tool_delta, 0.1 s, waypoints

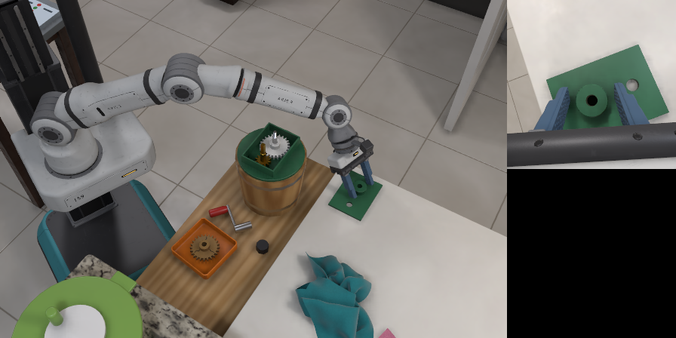R 255 1224 858, 34 85 -41, -76 0 -65, 54. Camera 1306, -2 80 60, 100 2 0

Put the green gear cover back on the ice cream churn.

R501500499499499500460
